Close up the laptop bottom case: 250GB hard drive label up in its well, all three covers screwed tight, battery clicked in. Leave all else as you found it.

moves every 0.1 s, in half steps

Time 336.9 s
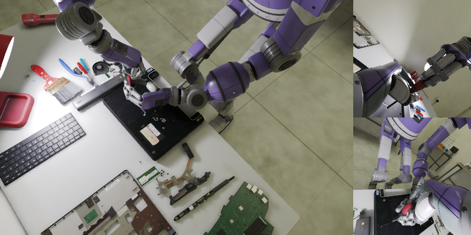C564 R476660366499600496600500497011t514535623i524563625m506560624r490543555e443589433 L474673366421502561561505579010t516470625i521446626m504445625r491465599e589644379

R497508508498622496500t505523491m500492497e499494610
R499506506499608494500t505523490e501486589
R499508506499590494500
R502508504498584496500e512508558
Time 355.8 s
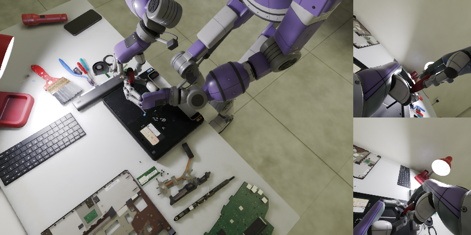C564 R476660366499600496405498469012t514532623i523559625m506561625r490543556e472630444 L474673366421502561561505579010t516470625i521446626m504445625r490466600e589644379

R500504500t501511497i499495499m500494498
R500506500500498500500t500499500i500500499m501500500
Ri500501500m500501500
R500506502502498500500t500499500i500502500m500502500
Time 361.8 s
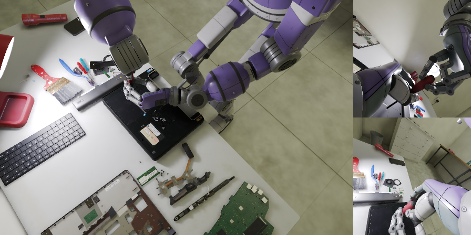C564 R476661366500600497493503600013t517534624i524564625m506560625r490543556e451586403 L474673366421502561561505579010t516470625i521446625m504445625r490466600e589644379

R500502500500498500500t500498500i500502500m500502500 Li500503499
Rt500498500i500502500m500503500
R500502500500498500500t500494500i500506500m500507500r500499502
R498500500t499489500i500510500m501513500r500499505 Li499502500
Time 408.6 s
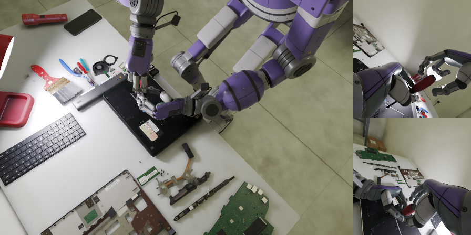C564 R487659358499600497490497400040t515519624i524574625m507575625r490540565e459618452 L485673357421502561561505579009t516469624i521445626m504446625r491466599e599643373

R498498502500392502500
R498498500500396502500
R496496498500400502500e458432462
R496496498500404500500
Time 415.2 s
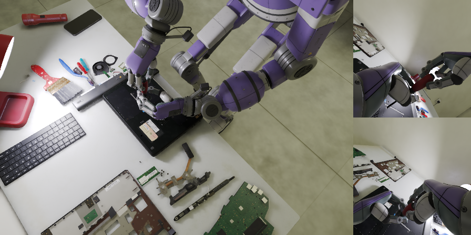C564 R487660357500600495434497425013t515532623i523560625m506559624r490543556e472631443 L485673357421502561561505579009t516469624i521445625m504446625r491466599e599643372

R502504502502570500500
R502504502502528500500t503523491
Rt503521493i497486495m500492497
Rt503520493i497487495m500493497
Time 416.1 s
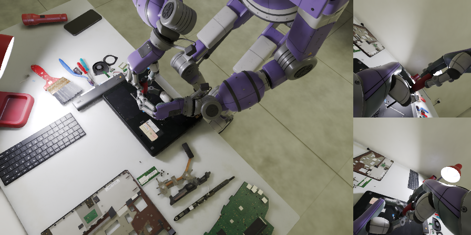C564 R487660357500600495409498458013t515532624i525560626m506560625r490543556e480636436 L485673357421502561561505579009t516469624i521445625m504446625r491466599e599643372

R500506500502498502500t501507498i499495498m500497499
R500506502t500499500i501500500m500501500
R500506502502498500500i500501500
Rt500499500i500502500m500502500
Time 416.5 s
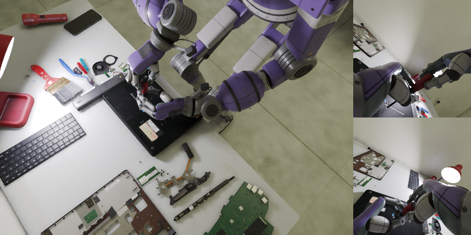C564 R487660358499600496410498457016t515530624i525562626m506561625r490543556e480636436 L485673357421502561561505579009t516469624i521445625m504446625r491466599e599643372

R500500500500490500500t500498500i500502500m500503500
R500496500500454502500t500496500i500505500m500505500
R498494502500418504500t500490500i499511500m500511500r500498505e430452561
R498492504500396504500i499511500m500510500r500499505
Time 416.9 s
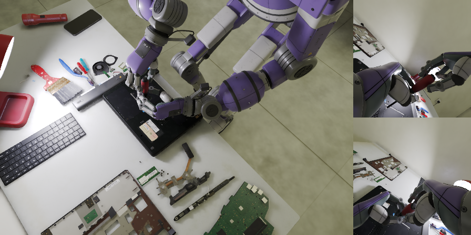C564 R487660358498600496434496425031t515523624i524570626m506569625r490541559e472631443 L485673357421502561561505579009t516469624i521445625m504446625r491466599e599643372

R498492504500390502500i499507500m500507500r500499505
R500492502500386502500m500503500r500499505e419410550
R500496502500388502500r500499505e427408527
R498498500500392502500
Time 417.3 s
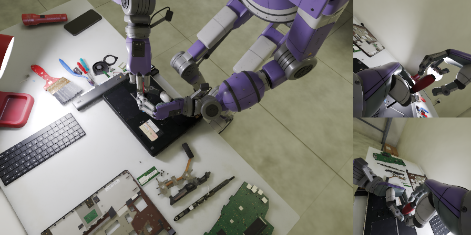C564 R487659358498600497510497401040t515519624i524574626m506574625r490540565e456614453 L485673357421502561561505579009t516469624i521445625m504446625r491466599e599643372

R498498500500398502500
R496498498500400502500e456432461
R496496498500402500500
R496496498500398502500
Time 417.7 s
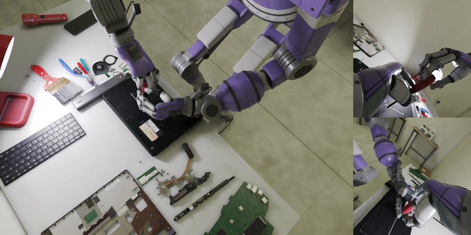C564 R486659358499600496574498433040t515519624i524575626m506574625r490540566e447600446 L485673357421502561561505579009t516469624i521445625m504446625r491466599e599643372

R500498498500394502500
R502500498502390502500
R502498496502386502500
R500498496502386504500e515488391
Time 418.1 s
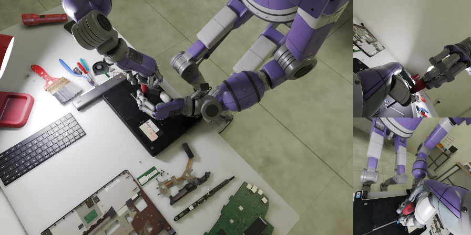C564 R486659358500600496600500506040t515519624i524575626m506574625r490540566e447599428 L485673357421502561561505579009t516469624i521445625m504446625r491466599e599643372

R500498498502386504500
R502498498501388506500e524474398
R502500498501386506500
R500500500501388506500e530470417
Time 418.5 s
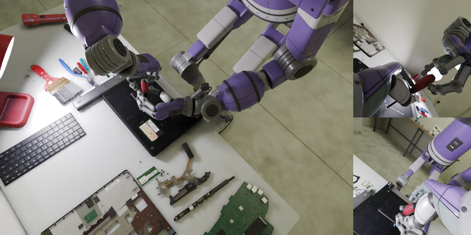C564 R486659358500600495563503577040t515519624i524575626m506574625r490540566e452595408 L485673357421502561561505579009t516469624i521445625m504446625r491466599e599643372

R500500500503388506500
R500498498501390506500
R502498498501390506500e524458446
R502498500501408506500
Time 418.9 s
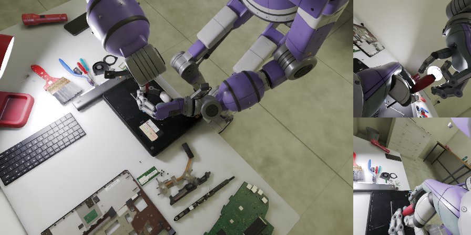C564 R486659358500600496488504599040t515519624i524575626m506574625r490540566e457588395 L485673357421502561561505579009t516469624i521445625m504446625r491466599e599643372

R500500500502446504500
R500500500500476502500
R500500500
R502500500500498500500
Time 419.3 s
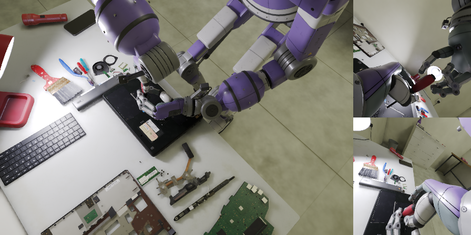C564 R487659358499600496471504596040t515519624i524575626m506574625r490540566e459586392 L485673357421502561561505579009t516469624i521445625m504446625r491466599e599643372

hold
R500500500
R500500498500502500500t500505500i500493499m500495500
R505500494t500511500i500488499m500489500
R507502493t500511500i500488500m500488500
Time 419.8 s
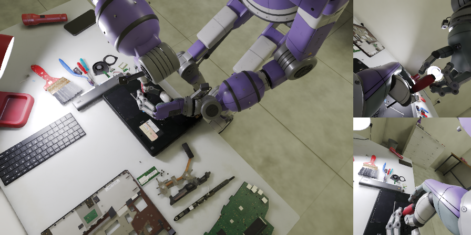C564 R487659357499600496471503596030t515524624i524568625m506569625r490540566e459586391 L485673357421502561561505579009t516469624i521445625m504446625r491466599e599643372

R507504493i500497500m500496500
R504504496500502500500t501507498i499498499m500497498r500500499
R502506498t503520492i498491496m499491495r500500497e503496494
Rt504531485i498484494m499484492
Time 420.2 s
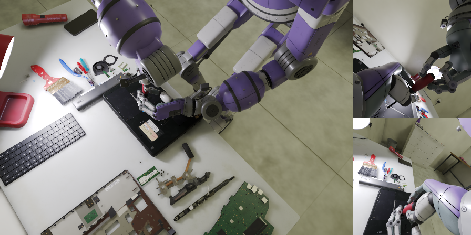C564 R488660356499600496472503596014t516534623i523563624m506564624r490541565e460586390 L485673357421502561561505579009t516469624i521445625m504446625r491466599e599643372

R500504498t503528487r500500497 Lr499499501
R500506500t502527487i498485494m500484493r500500497
R500506500500502500500t502529485i497484494m500482492
R500506500r500500497 Lr500499501
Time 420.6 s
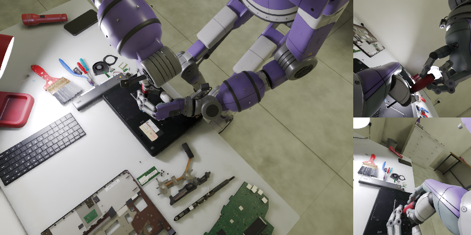C564 R488660356499600496473503596011t517536622i523561624m506564624r490541561e460586390 L485673357421502561561505579009t516469624i521445625m504446625r490465599e599643372

Rt502529485 Lr501499501
Ri498484493r500501497
hold
R500506500500502500500 Lr501500501
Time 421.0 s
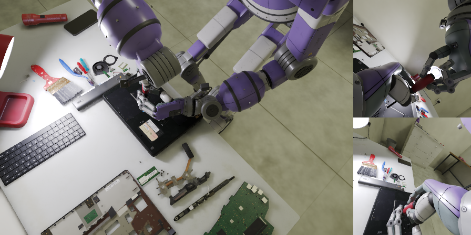C564 R488660356499600497473503596011t517536622i524561624m506564624r490541558e460586390 L485673357421502561561505579009t516469624i521445625m504446625r491465599e599643372

Rt501529485r500501498
Lr500500501
Lr499500501
hold
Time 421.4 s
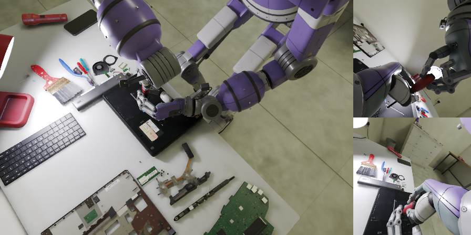C564 R488660356499600497474503597011t517536622i524561624m506564624r490542556e460586390 L485673357421502561561505579009t516469624i521445625m504446625r491466599e599643372

R498506500498524498500 Lr499499500
R496506502498568496500 Lr499499500
R494506503498600496500 Lr499499500
R493506505498614496500e468522555
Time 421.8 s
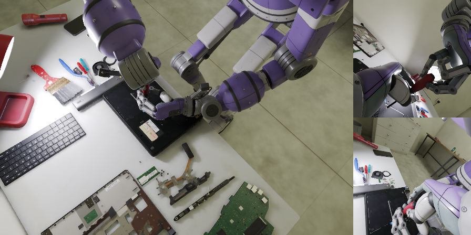C564 R487660357499600496525504597011t516536622i524561624m506564624r490542556e458590395 L485673357421502561561505579009t516469624i521445625m504446625r490465599e599643372

R495508506498614496500
R495508506501614494500 Lr501501500
R495508506501612494500e463518585
R495508506499614494500e464512595 Lr502502500
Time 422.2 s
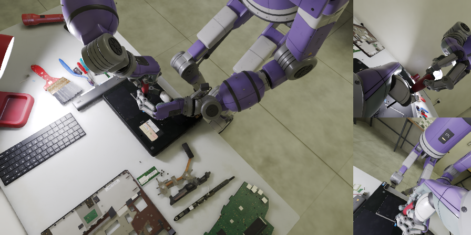C564 R487660357499600496588503547011t516536622i524561624m506564624r490542556e450593409 L485673357421502561561505579009t516469624i521445625m504446625r490466599e599643372

R497508506498616496500e467512605 Lr501500500
R497508508501614494500e475512608
R497508506499614494500e483508607 Lr499499500
R500508504498610496500e490502598
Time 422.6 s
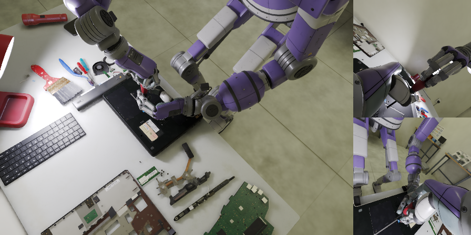C564 R486660358499600496597500476011t516536622i524561624m506564624r490542556e445594431 L485673357421502561561505579009t516469624i521445625m504446625r491466599e599643372

R502508504500604496500e496500582
R504508504501600494500e509520575
R506508505499596494500t500529485i497485494r500501500e529558573
R506508503498596496500e548586565
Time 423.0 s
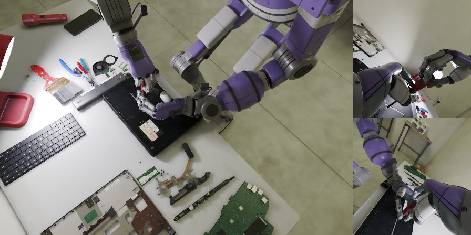C564 R487660358500600496550497413011t516536622i524560623m506564624r490543556e447599447 L485673357421502561561505579009t516469624i521445625m504446625r490465599e599643372

R504508502500602496500e555592548
R502508498500610496500e562590524
R500508498498612498500e567590497
R500508498498614498500e575590471
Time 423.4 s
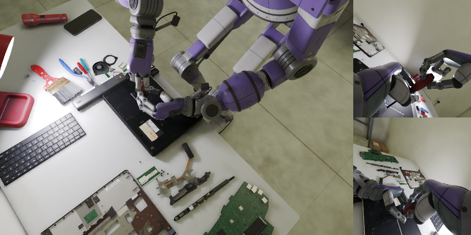C564 R488660358500600496474496404011t514536622i524560623m506564624r490543556e459617452 L485673357421502561561505579009t516469624i521445625m504446625r490465599e599643372

R500506498498614496500e584590448
R500506496500614496500
R500508498500612496500
R502506500502578498500e566540440
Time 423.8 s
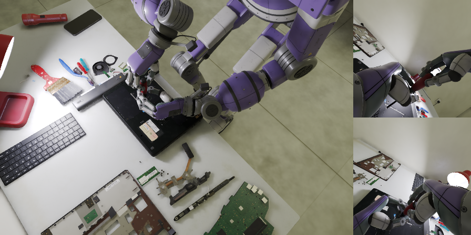C564 R488660357500600495413498451011t514536622i524559623m506564624r490543556e477635439 L485673357421502561561505579009t516469624i521445625m504446625r490465599e599643372

R502506502502534500500t504529486i497487495m499481491
hold
hold
hold
R500500500500500500500
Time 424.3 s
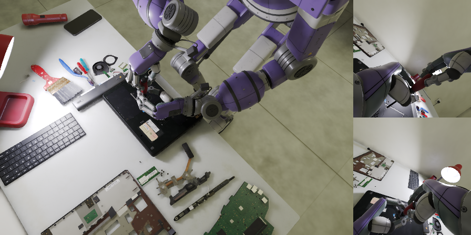C564 R488660357499600495409497458011t514536622i523560624m507564624r490543556e480636435 L485673357421502561561505579009t516469624i521445625m504446625r490465599e599643372

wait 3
Rt503528487m499482491
R500504500t501514495i499493498m499491497
R500506500502498500500t500499500i500501500m499500500
Rm500501500
R500506500500498500500t500499500i500502500m501502500
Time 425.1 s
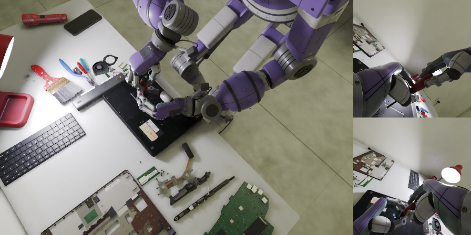C564 R488660357499600496410497457014t514534622i524561624m506565624r490543556e480636435 L485673357421502561561505579009t516469624i521445625m504446625r490465599e599643372

R500504500500498500500t500499500i500502500m501502500
R498502502500490500500t500497500i500504500m500503500
R496498502500456502500t501487501i500510501m500510500r500498504
R496492504500418504500t501488502m500508501r500497506e425452563
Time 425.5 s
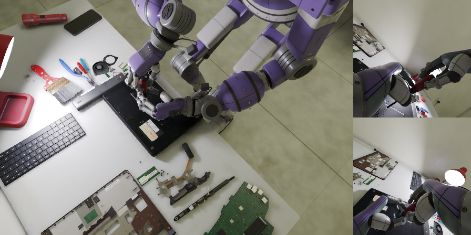C564 R488661357499600496413497451020t514531622i524564624m507568624r490543556e477634439 L485673357421502561561505579009t516469624i521445625m504446625r490465599e599643372

R495490506502396504500i500507501m500504501r500497507e410428573
R495490506502388502500t500496501r500499506e411414569
R498492504500386502500i500502500r500500504e418408554
R500496502500390502500e431412529
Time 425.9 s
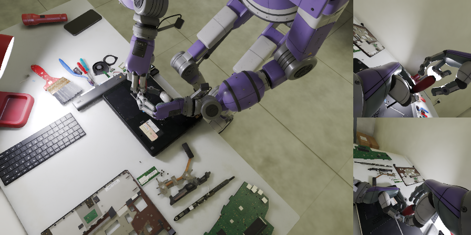C564 R487659358498600497480497402039t515520624i524573625m507574625r490540565e459618452 L485673357421502561561505579009t516469624i521445625m504446625r490465599e599643372

R498498502500392502500i500501500r500500501
R498498500500396500500
R496498498500400500500e456432459
R496496498500402502500
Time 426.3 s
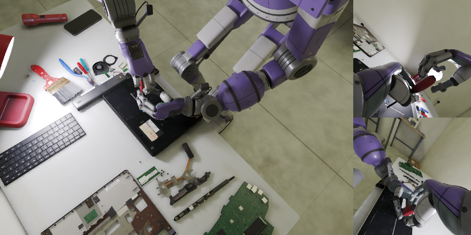C564 R486659359499600497554498416040t515519624i524574625m507574625r490540566e448602449 L485673357421502561561505579009t516469624i521445625m504446625r490465599e599643372

R498496498500402502500
R500498498502394502500
R500498496502388502500
R502498496502386502500
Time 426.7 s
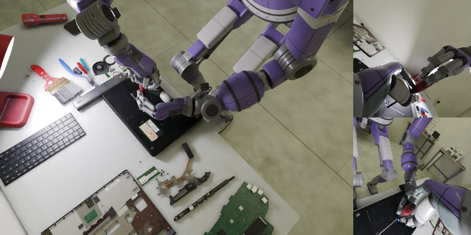C564 R486659358499600496597500475040t515519624i524574625m507574625r490540566e446599433 L485673357421502561561505579009t516469624i521445625m504446625r490465599e599643372

R502498498502386502500e517490393
R502500498502388504500
R502500498501386506500e524472398
R502500498501386506500
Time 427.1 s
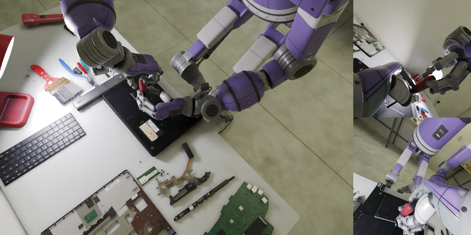C564 R486659358500600495584503555040t515519624i524574625m507574625r490540566e450596412 L485673357421502561561505579009t516469624i521445625m504446625r490465599e599643372

R500498498501390506500e530474417
R502498500503388506500
R502498500501388506500
R502500498501386506500e526458444
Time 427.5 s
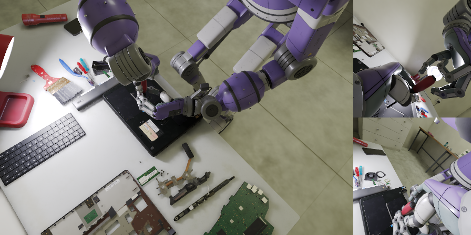C564 R487659358500600496518504598040t515519624i524574625m507574625r490540566e456592397 L485673357421502561561505579009t516469624i521445625m504446625r490465599e599643372

R500500498501408506500e519452456
R500498500502446504500
R500500502502476502500
R500500500
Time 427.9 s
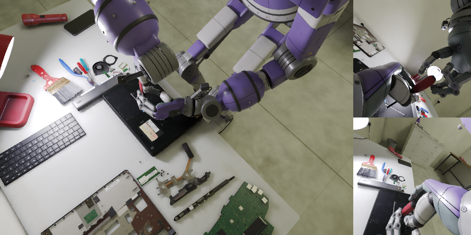C564 R486659358499600496472503596040t515519624i524574625m507574625r490540566e459585392 L485673357421502561561505579009t516469624i521445625m504446625r490465599e599643372

hold
hold
hold
Rt500505500i500495500m500494500
R498502498t500511500i500490500m500489500
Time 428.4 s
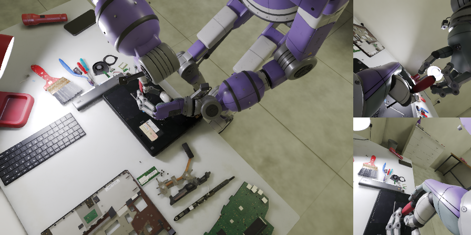C564 R487659358499600497471503596039t515519624i524574625m507574625r490540566e459585391 L485673357421502561561505579009t516469624i521445625m504446625r490465599e599643372

Rt500511500i500489500m500488500
R498504500t500502500i500498500m499499500
R498504500500502498500t501510497i499495499m499495498r500500499
R500506500t503525491i498488496m499488494r500500497
